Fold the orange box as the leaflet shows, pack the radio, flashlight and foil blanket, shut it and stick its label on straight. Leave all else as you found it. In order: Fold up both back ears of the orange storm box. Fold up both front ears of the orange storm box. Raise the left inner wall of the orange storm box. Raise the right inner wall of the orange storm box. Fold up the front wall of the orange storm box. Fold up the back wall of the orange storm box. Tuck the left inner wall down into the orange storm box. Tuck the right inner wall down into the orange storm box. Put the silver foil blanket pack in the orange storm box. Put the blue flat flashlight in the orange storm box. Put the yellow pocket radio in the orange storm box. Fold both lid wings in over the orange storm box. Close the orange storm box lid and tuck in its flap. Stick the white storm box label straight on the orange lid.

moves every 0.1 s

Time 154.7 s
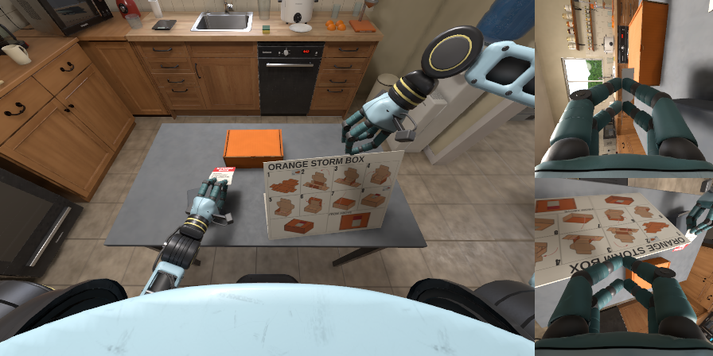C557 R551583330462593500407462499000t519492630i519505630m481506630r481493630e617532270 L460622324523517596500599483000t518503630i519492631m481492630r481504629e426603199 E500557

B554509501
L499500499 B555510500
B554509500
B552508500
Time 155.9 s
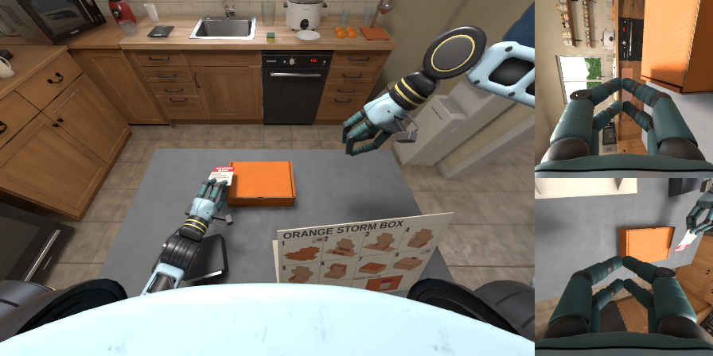C557 R551583329462593500407462499000t519492630i519505630m481506630r481493630e618532268 L460622323523517596500599483000t518504631i519492631m481492630r481504629e427602197 E500557

hold
hold
hold
hold
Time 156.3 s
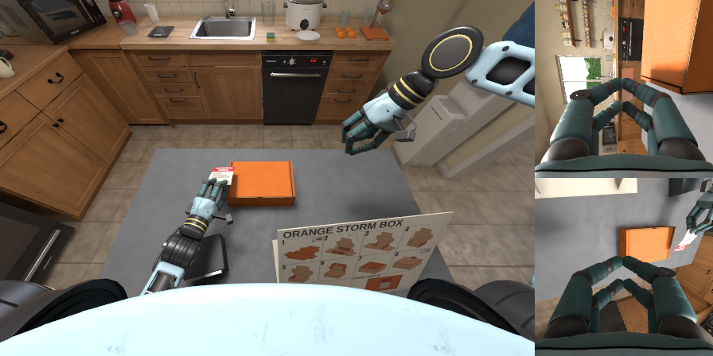C557 R551583330462593500407462500000t519492630i519505630m481506630r481493630e618532268 L460622324523517596500598482000t518504631i519492631m481492630r481504629e426603198 E500557

hold
hold
hold
hold
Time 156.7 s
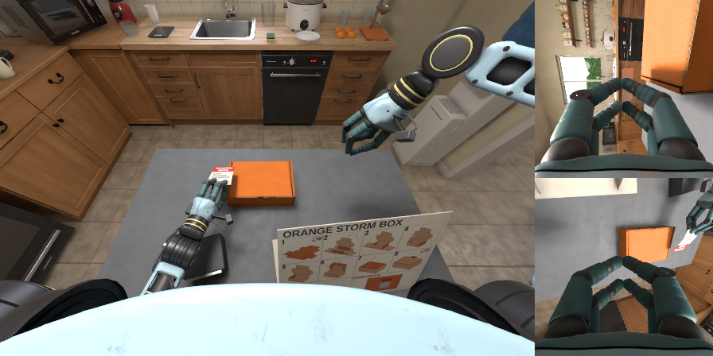C557 R551583330462593500407462499000t519492630i519505630m481506630r481493630e618532269 L460622324523517596500598483000t518504631i519492631m481492630r481504629e426603198 E500557

hold
Le494500502
Le488499504
Le484499506
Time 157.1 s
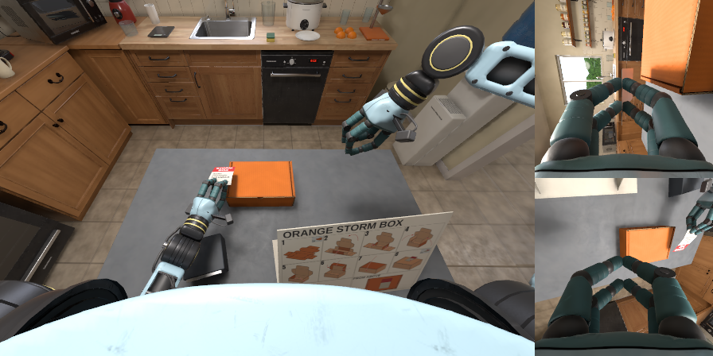C557 R551583329462593500407462499000t519492630i519505630m481506630r481493630e618532268 L460622324523517596500598482000t518504631i519492631m481492630r481504629e425603198 E500557

Le481499507
L499500499e477498509
R494509503500500501500 L511501501e487503512
R487523508500500503500 L528504504e507511514
